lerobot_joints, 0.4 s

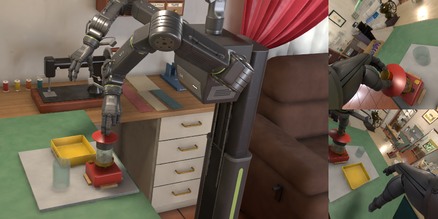R joints 126 66 -125 125 80 -48 34, 472 -204 1145, 0 0 -100, 87 49 0, 81, tips 13 -11 103, 20 89 104, 5 90 105, -8 34 56, -18 33 50. L joints 123 3 -136 106 100 -77 156, 465 88 1067, 0 0 -100, -35 -94 0, 25, tips 13 -20 104, 19 -58 105, 5 -57 105, -9 -36 47, -18 -35 43. Torso joints 829. Base. Camera 906 1367 1793, -41 -81 -42, -91 40 11
{"right_j1.pos": 125.8, "right_j2.pos": 65.5, "right_j3.pos": -124.6, "right_j4.pos": 125.5, "right_j5.pos": 80.4, "right_j6.pos": -48.3, "right_j7.pos": 34.3, "right_grip.pos": 100, "right_thumb_x.pos": 12.6, "right_thumb_y.pos": -10.6, "right_thumb_z.pos": 103.2, "right_index_x.pos": 19.8, "right_index_y.pos": 88.9, "right_index_z.pos": 104.3, "right_middle_x.pos": 5.3, "right_middle_y.pos": 89.6, "right_middle_z.pos": 105.3, "right_ring_x.pos": -8.3, "right_ring_y.pos": 33.7, "right_ring_z.pos": 55.7, "right_little_x.pos": -18.2, "right_little_y.pos": 32.8, "right_little_z.pos": 50.3, "left_j1.pos": 123.1, "left_j2.pos": 3.3, "left_j3.pos": -135.7, "left_j4.pos": 106.2, "left_j5.pos": 100.1, "left_j6.pos": -77.4, "left_j7.pos": 155.9, "left_grip.pos": 31, "left_thumb_x.pos": 12.6, "left_thumb_y.pos": -20.2, "left_thumb_z.pos": 104.4, "left_index_x.pos": 19.3, "left_index_y.pos": -57.9, "left_index_z.pos": 104.8, "left_middle_x.pos": 5.4, "left_middle_y.pos": -56.9, "left_middle_z.pos": 105.1, "left_ring_x.pos": -9.0, "left_ring_y.pos": -35.9, "left_ring_z.pos": 46.7, "left_little_x.pos": -18.5, "left_little_y.pos": -35.0, "left_little_z.pos": 42.6, "t1.pos": 828.8, "forward.pos": 0.0, "left.pos": 0.0, "turn_left.pos": 0.0}

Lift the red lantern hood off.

{"right_j1.pos": 125.8, "right_j2.pos": 65.6, "right_j3.pos": -124.6, "right_j4.pos": 125.6, "right_j5.pos": 80.1, "right_j6.pos": -48.2, "right_j7.pos": 34.5, "right_grip.pos": 100, "right_thumb_x.pos": 12.5, "right_thumb_y.pos": -10.3, "right_thumb_z.pos": 103.3, "right_index_x.pos": 19.9, "right_index_y.pos": 89.0, "right_index_z.pos": 104.3, "right_middle_x.pos": 5.3, "right_middle_y.pos": 89.6, "right_middle_z.pos": 105.3, "right_ring_x.pos": -8.3, "right_ring_y.pos": 33.9, "right_ring_z.pos": 55.1, "right_little_x.pos": -17.9, "right_little_y.pos": 33.2, "right_little_z.pos": 50.2, "left_j1.pos": 123.3, "left_j2.pos": -1.9, "left_j3.pos": -139.5, "left_j4.pos": 95.6, "left_j5.pos": 118.8, "left_j6.pos": -80.8, "left_j7.pos": 164.1, "left_grip.pos": 12, "left_thumb_x.pos": 16.5, "left_thumb_y.pos": -41.5, "left_thumb_z.pos": 97.5, "left_index_x.pos": 18.0, "left_index_y.pos": -47.8, "left_index_z.pos": 101.9, "left_middle_x.pos": 5.0, "left_middle_y.pos": -47.3, "left_middle_z.pos": 101.2, "left_ring_x.pos": -9.2, "left_ring_y.pos": -36.1, "left_ring_z.pos": 46.4, "left_little_x.pos": -17.8, "left_little_y.pos": -34.2, "left_little_z.pos": 43.2, "t1.pos": 829.8, "forward.pos": 0.2, "left.pos": 0.0, "turn_left.pos": 0.0}
